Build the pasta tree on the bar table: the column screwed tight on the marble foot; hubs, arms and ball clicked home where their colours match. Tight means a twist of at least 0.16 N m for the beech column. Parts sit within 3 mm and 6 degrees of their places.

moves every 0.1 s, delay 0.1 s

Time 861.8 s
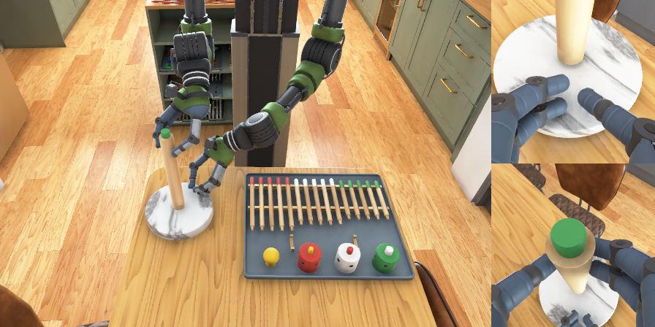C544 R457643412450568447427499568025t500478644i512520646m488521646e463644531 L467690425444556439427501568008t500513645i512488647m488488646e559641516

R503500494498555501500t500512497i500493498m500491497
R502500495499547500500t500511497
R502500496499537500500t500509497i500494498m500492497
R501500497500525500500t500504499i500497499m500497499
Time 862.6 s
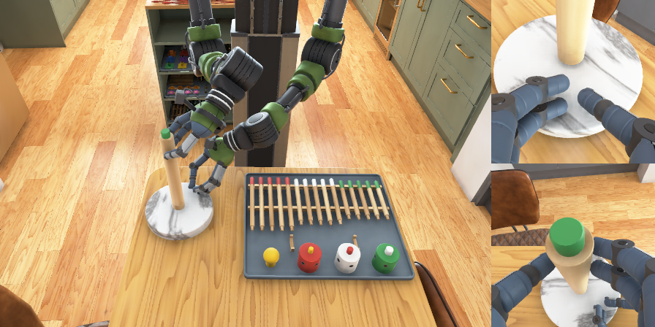C544 R458642411426567492490500599030t500476645i512522646m488523647e472638507 L467690424444556439427501568007t500513645i512488647m488488646e559641516

R496502504501451500500t500498500
R495501505500443500500i500502500m500503500
R495500505499442500500t500499500i500502500
R495499504499443499500
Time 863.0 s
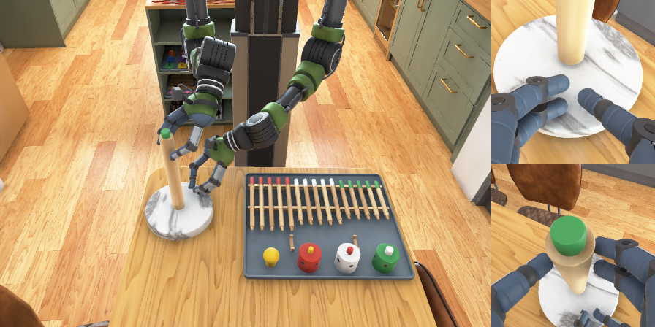C544 R457643412440567457441499581035t500473645i512525646m488526647e466643523 L467690424444556439427501568008t500513645i512488647m488488646e559641516

R495500502499443499500t500499500 Lm500481506
R495499500499443499500i500501500
R495499498499441499500
R494499497499437499500
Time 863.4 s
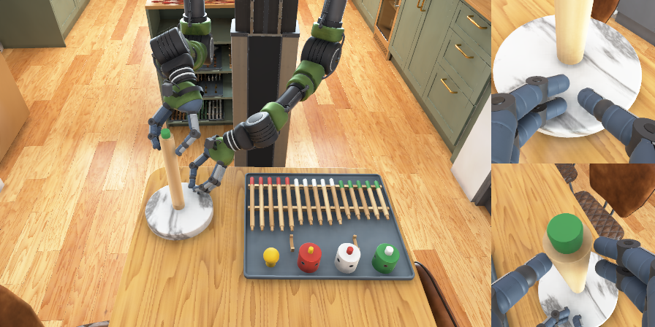C544 R457643413477568430405499530037t500472645i512527646m488527647e462644533 L467690425444556439427501568008t500513645i512488647m488488647e559641516

R494499497499440499500t500504500i500496500m500495500
R494498498499450499500
R495498498500466499500t500504500i500496500m500495500
R497500499501483499500t500500501i500499500m500499500
